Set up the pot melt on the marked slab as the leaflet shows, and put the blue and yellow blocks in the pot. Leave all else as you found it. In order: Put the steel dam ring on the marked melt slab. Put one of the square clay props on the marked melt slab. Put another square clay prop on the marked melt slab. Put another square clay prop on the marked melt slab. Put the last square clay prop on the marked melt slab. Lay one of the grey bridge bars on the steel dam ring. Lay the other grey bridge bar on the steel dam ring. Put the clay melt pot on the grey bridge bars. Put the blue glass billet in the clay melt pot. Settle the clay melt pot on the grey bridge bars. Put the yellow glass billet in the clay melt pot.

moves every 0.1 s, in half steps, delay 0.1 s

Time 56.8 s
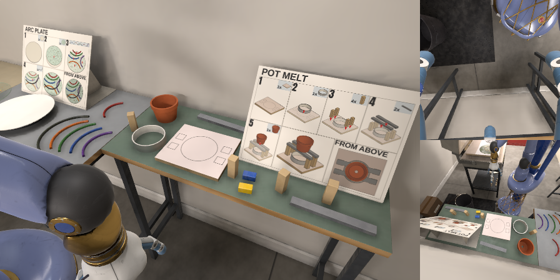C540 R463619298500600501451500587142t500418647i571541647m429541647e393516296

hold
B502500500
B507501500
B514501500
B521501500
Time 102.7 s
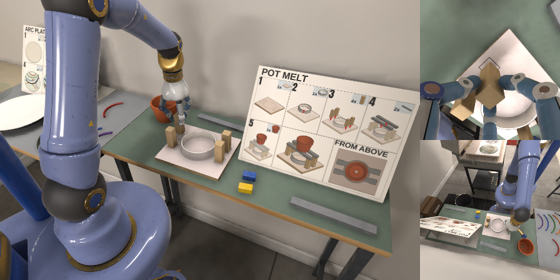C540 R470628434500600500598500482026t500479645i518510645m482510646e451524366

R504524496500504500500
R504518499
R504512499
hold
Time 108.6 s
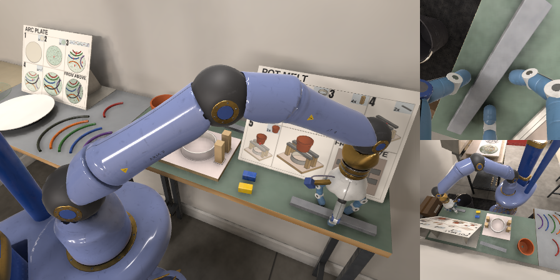C540 R577647354500600500546500589056t500464646i531518646m469518646e507555340

hold
Rt500502500i498499500m502499500
R506504500t500508500i493496500m507496500
Rt500511500i490494500m510495500
Rt500510500i491495500m510495500
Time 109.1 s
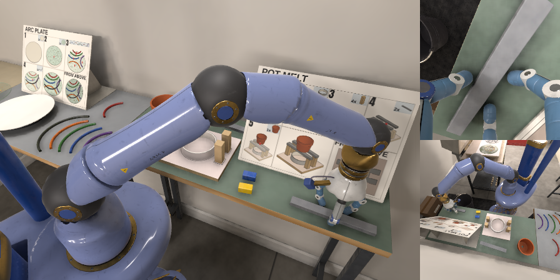C540 R577647354500600500546500589047t500469646i527516646m472516646e507555340

Rt500503499i496497499m504498499
Rt500505497i493496496m507496496
Rt500509495i488493493m511493494
Rt500510496
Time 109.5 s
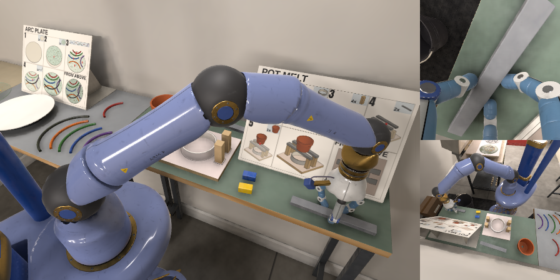C540 R577647354500600500546500589032t500474646i520512645m480512645e507555340

R506500500t500512496i490493496m510493496
R506488500t500512496i494493498m507493497
R506472500t500513496i495492498m506492497
R499456507
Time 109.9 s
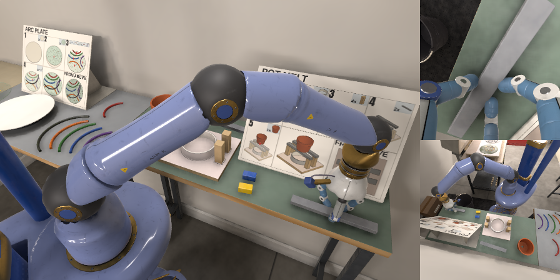C540 R577645354500600500546500589027t500475646i516511644m484512644e507555340

R487442516t500513495i495491497m506491497
R468438533
R448444547501498501500
R436454558i495491496m505490496
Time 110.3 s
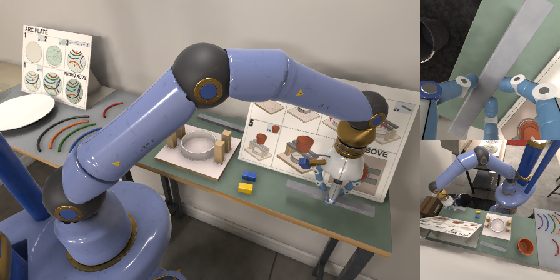C540 R571632359501600500546500589026t500475646i516511644m484511644e501547342

R429464562
R428474564
R428478564t500513495i496490496m504490496
R424478565
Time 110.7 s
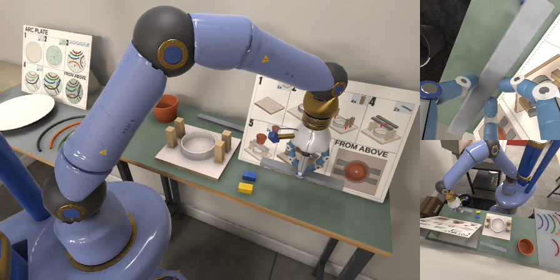C540 R555624373501600500545499589026t500475646i516511644m484511644e489535346

R424480565500498503500
R425480567
R427482565i497491497m503491497
R425482564
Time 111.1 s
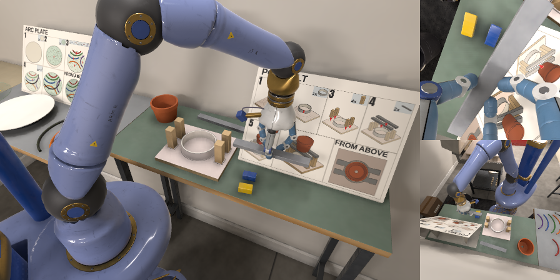C540 R537619388500600500545500589026t500474647i516510644m484510644e477528349

R425480564500498500500
R425480567t500514494i498490497
R425480567
R427482565
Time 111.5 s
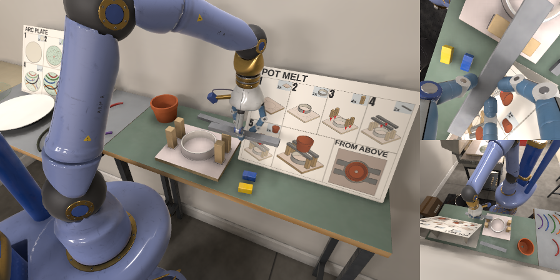C540 R519615402501600500544500590027t500474647i516510644m484510644e467523351

R427484565i499491498m502490497
R425490564501498501500
R425498564
R434516558
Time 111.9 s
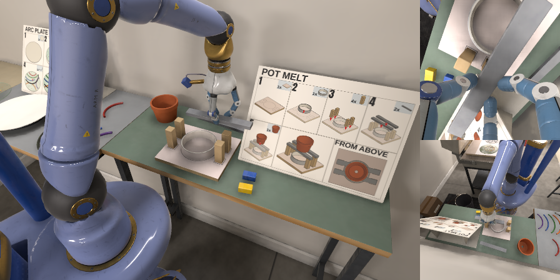C540 R502611417501600500543499590027t500474647i516510644m484510644e460522354

R446534548
R469540528
R490536510
R500524500
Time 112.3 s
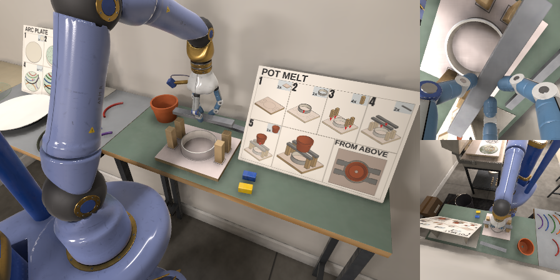C540 R492618426501600500543500590027t500474647i517510644m484510644e459523358

Rt500515493m501490497
hold
hold
hold
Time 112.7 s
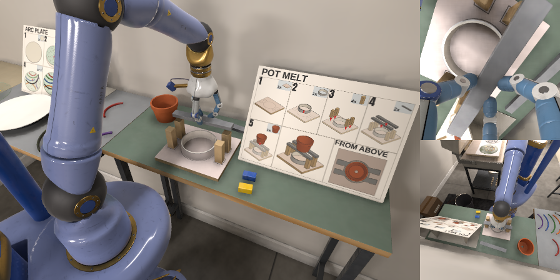C540 R492620426500600500543499590027t500474646i516509644m483510644e460523359

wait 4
R501512499499500504500
R499524499496500507500
R500524500
R503518500
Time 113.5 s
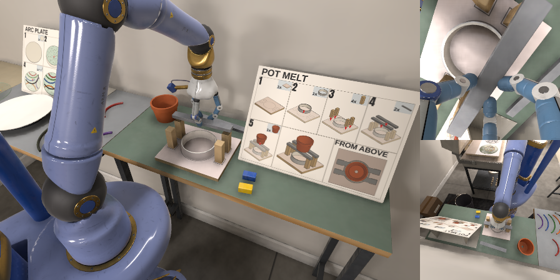C540 R491622426498600499543502590027t500474646i516509644m483510644e461524360

R504510499
R504504499
hold
hold
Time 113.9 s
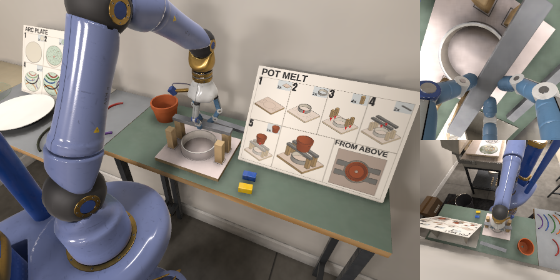C540 R491624426497600499543502590027t500474646i516509644m483510644e462525361

R503504500t500508497i499496499m501496499
R503506500t500501500i499500500m501500500
Rt500499500i501500500m499500500
Rt500498500i502500500m498500500
Rt500498500i503501500m497501500
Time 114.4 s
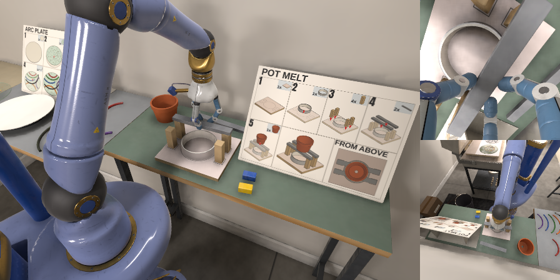C540 R491624426498600499543502590029t500472646i516511644m483511644e462525361

R503502497t500498500i504501500m497501500
R504490499t500491500i513506501m488506501
R504476501t500493500i512506502m488506502
R511466511t500496500
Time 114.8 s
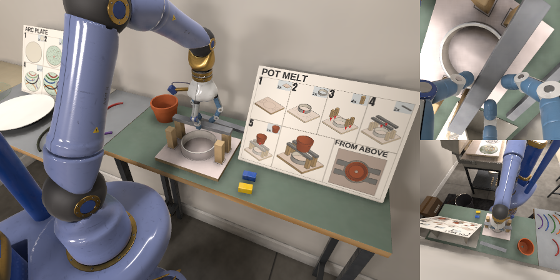C540 R491623426498600499543502590043t500466647i524514645m476514645e462525361

R518462527i505503501
R533476552500502500500
R543494573500504500500
R548510582501506499500
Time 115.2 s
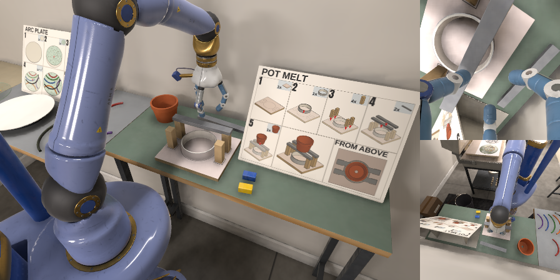C540 R495616434498600499544502590055t500464647i531518646m470517646e464526364

R548524582503506497500
R544542575503506497500
R538560566503506497500
R527570547503506497500
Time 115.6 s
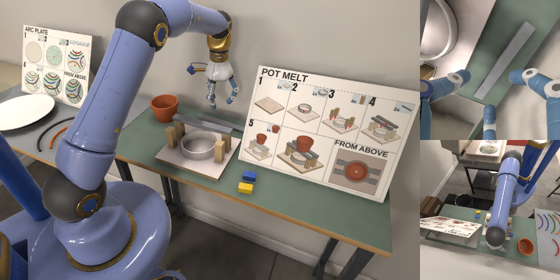C540 R505621452498600499548502588055t500464647i531518646m470517646e472539378

R517572525
R509560511
R506544503501502499500
R504524499
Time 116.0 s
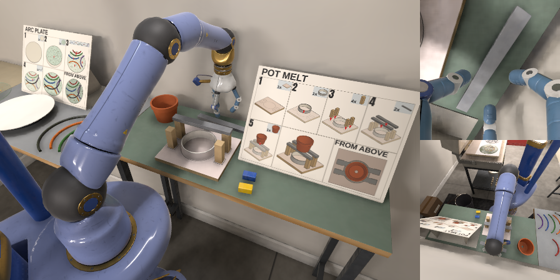C540 R508635457499600500550501586055t500464647i531518646m470517646e476548386

hold
hold
hold
R506518500
R508534500
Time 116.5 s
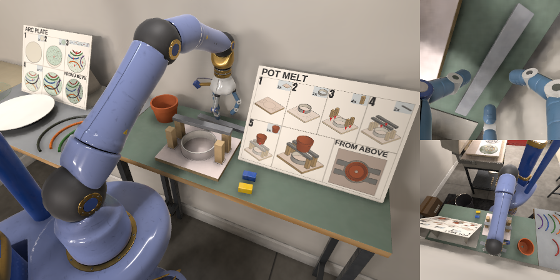C540 R508636457500600500551500586055t500464647i531518646m470517646e477549386

R506542500
R504540499
R504532499
R504522499
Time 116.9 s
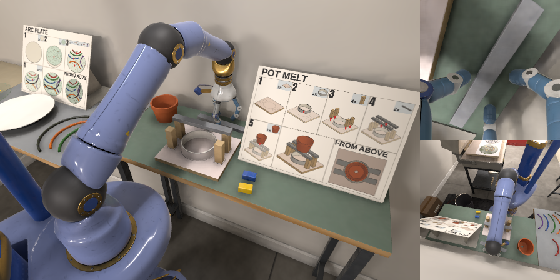C540 R508644457500600500551500586055t500464647i531518646m470517646e478552388

R503512500
hold
hold
hold
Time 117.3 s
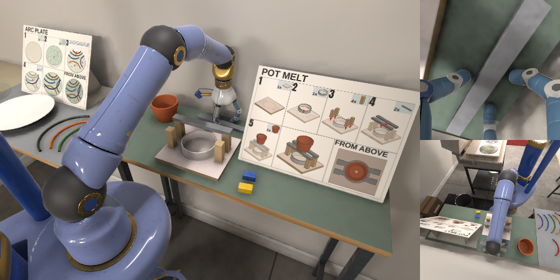C540 R508647457500600500551500586055t500464647i531518646m470517646e478553388

Rt500505500i496498500m504498500
Rt500511500i491495500m509495500
Rt500512500i490494500m510494500
Rt500502500i498499500m502499500
Rt500503498i495497498m505497498
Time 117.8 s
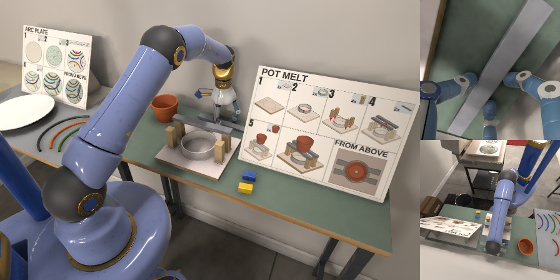C540 R508647457500600500551500586037t500474647i523513646m477513646e478553388

Rt500507496i490494495m510494495
Rt500515495i483490493m517490493
Ri486492494m514492494
R501494499i491492496m509492496
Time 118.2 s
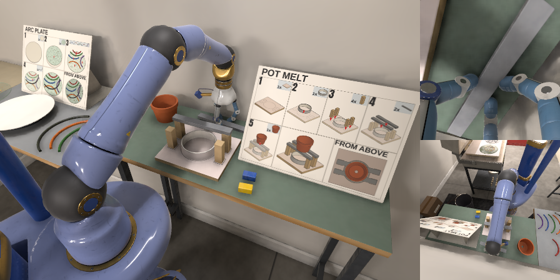C540 R508647457500600500551500586027t500475646i516511644m484511644e478553388

R503480500t500514495i495492497m505492497
R501462496t500514494
R500442492i496491497m505491497
R493428479500498500500
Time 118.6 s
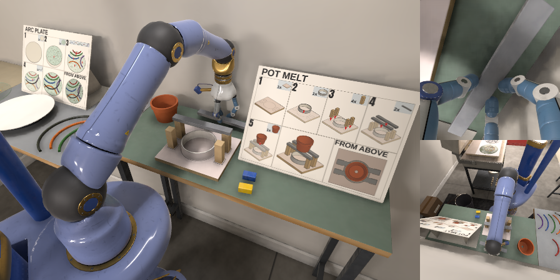C540 R508640457500600500551500586026t500476646i515512644m485512644e477551387

R483420460500496500500t500512495i492493495m508492495
R473422442499496501500
R465434431499496501500
R460446421499494501500
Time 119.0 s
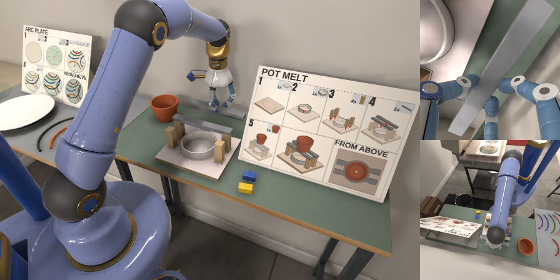C540 R503623447500600501549499587025t500476646i514512643m486511644e472538378

R459456414
R457466412499496501500
R455474410499494501500
R457490412
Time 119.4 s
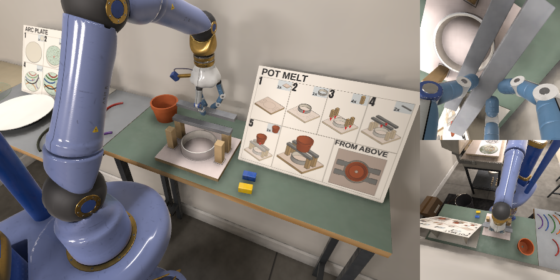C540 R493614429501600501545498589025t500476646i514511643m486511644e461524361

R462512419497496503500
R474530443
R490538473
R499532490
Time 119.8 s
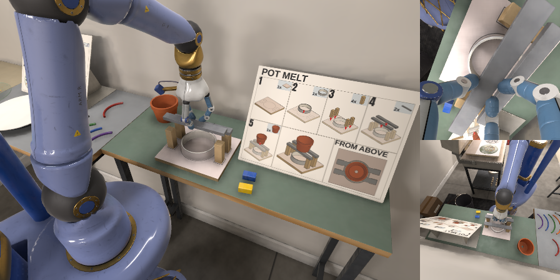C540 R485617414501600501543499590024t500476646i514511643m486511644e451518349

R503516497
hold
hold
R501514499
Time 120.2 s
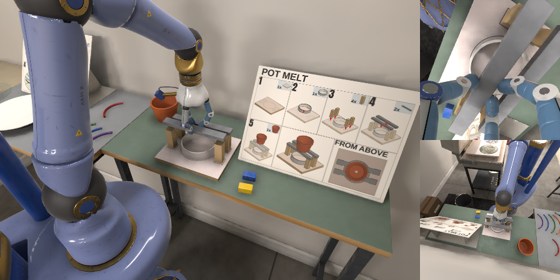C540 R485620414500600500543500590025t500476646i514511643m486511644e452519350

R503524497500502500500
R503524497
R504518499
R504510499
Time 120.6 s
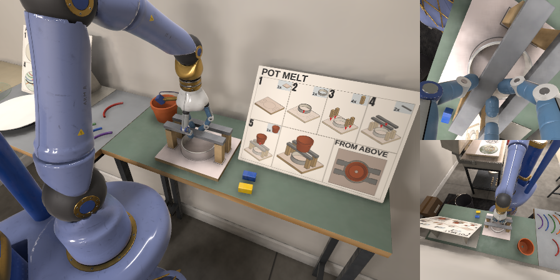C540 R485624414500600500544500590024t500476646i514511643m486511644e453519351

hold
hold
R504506499t500506498i497496499m504496498
R504508499t500499500i499500500m501500500
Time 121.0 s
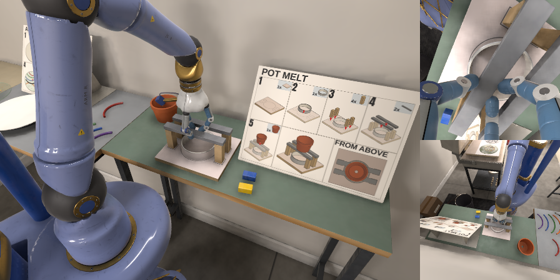C540 R485624414500600500544500590024t500476646i514512643m486512644e454519352

Ri501500500m499500500
Rt500498500i501500500m498500500
Rt500498500i502501500m497500500
R503502497t500497500i503501500m497501500
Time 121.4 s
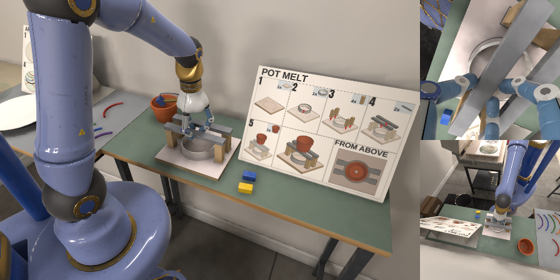C540 R485625414500600500544500590028t500473646i515513643m485513644e454519352

R503492500t500491500i512504501m487505501
R503482500t500493500i513504502m484506502
R504480499i511503502m488504502
R504482499i506502502m494501502
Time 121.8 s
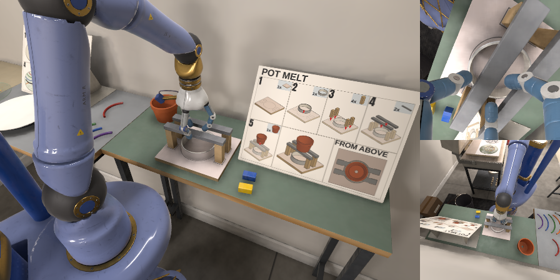C540 R485622414501600500544499590048t500466646i525516645m473517645e453519351

R504490499i503501501
hold
hold
hold
R499488510t500494500i506503500m495503500
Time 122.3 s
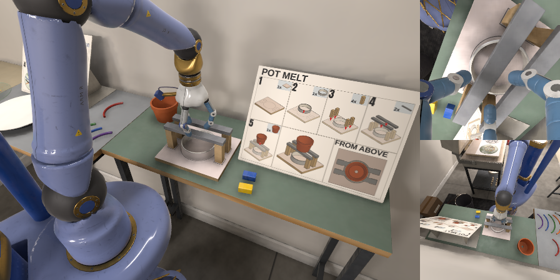C540 R485620413501600500544499590054t500465646i529517646m469518647e452519350

R492474523t500488500i511506500m490506500
R477472542t500484500i515508500m486508500
R465476564t500482500i516509500m484509500
R458484579t500482500i516509500m484509500
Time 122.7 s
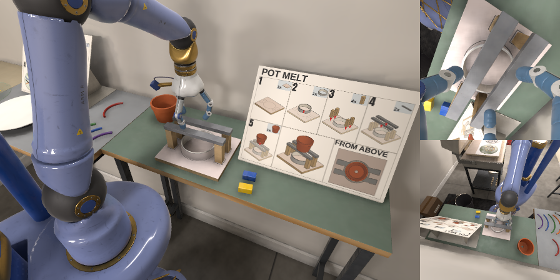C540 R480614421501600500544500590079t500452646i541524646m459524647e451519351

R455492585t500482500i516509500m484509500
R453496586t500482500i516509500m484509499
R451500586
R449504588
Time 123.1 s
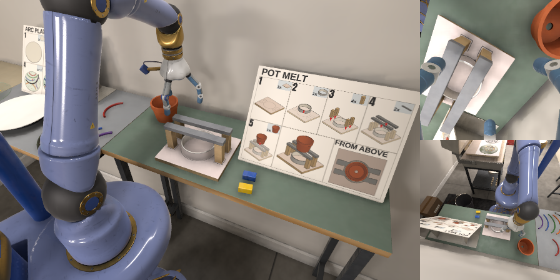C540 R469611440500600500544500590124t500429647i560535647m440535647e454522361

R452506588
R453512586t500501500m499501500
R453522584t500501500
R460538571
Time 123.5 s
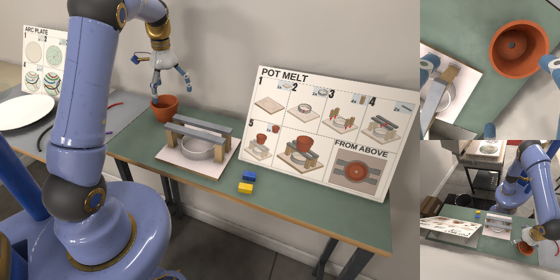C540 R458613459500600499544501590132t500426647i564537647m436537646e455530377

R470548555
R486548531
R496542510
R503524500
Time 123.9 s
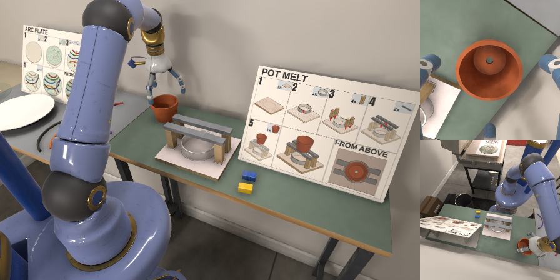C540 R452622470500600499544501590132t500426647i564537647m436537646e453539388

hold
R506502497500500500500
hold
R503504497
R504518496
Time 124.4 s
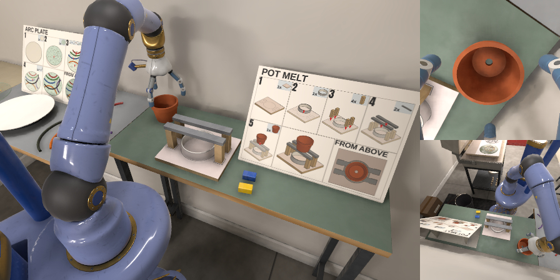C540 R452624470500600500544500590132t500426647i564537647m436537646e453540389

R506532494
R507540496
R506540497
R504532499
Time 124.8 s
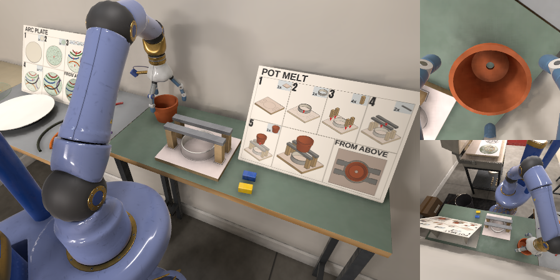C540 R452630469500600500544500590132t500426647i564537647m436537646e454541390

R503522497
R503512497
hold
hold
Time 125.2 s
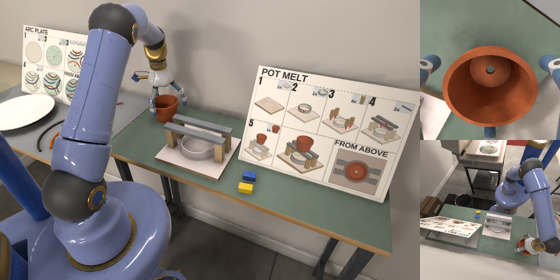C540 R452634469500600500544500590132t500426647i564537647m436537646e454542391

Rt500503500i498499500m503498500
Rt500508500i493496500m508495500
Rt500512500i490494500m511494500
Ri490494500m511494500
Rt500506500i490494500m510494500
Rt500504500i496498500m505497500
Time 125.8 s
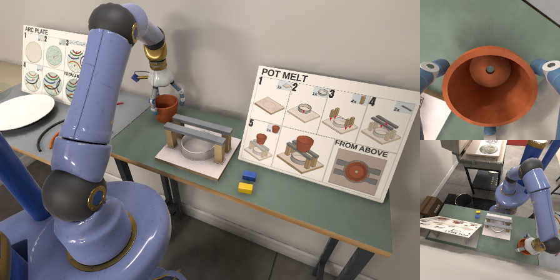C540 R452634469500600500544500590107t500438647i553531647m447531646e454542391

Rt500505500i496498500m504498500
Rt500499500i498499500
Rt500505501i484491499m515491499
Rt500518500i471483495m529483495
R503500497t500527498i462478491m536479491
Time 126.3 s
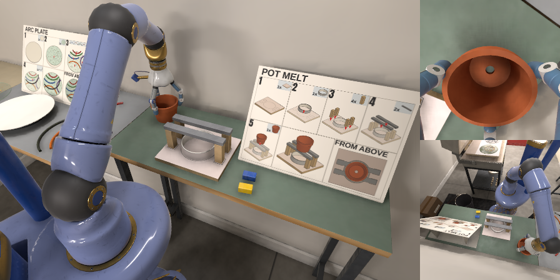C540 R452634470500600500544500590097t500440647i549528646m453527646e454542391

R503486497t500524498i467481493m532482492
R504470499t500518499i472483495m527485494
R506448494t500514500i476485497m523487496
R511430489t500510501i481487498m519490498
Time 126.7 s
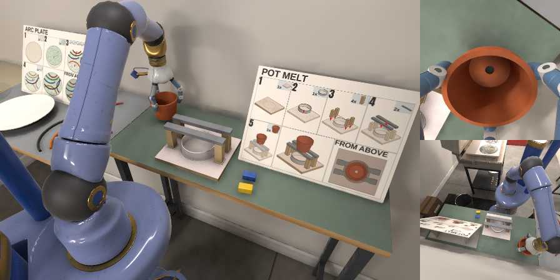C540 R452629469500600500544500590095t500441647i548528646m454526646e454541390

R521418476t500508501i484490499m515492499
R531418460t500506500i487491499m512494499
R541428442t500505501i488493500m510494500
R551440429i489493500
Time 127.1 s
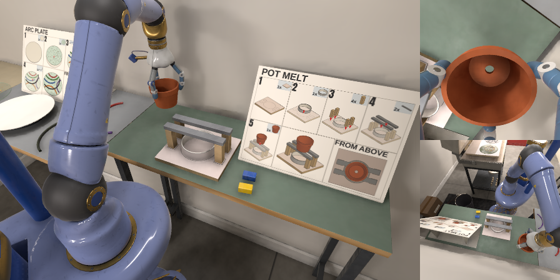C540 R457612463500600500544499590097t500439647i549527647m454526647e454534382

R556456424t500507501m510495500
R561466416t500510500i487491499m513494499
R562476415t500512500i483489498m516492498
R564482414t500513500i481488498m517490497
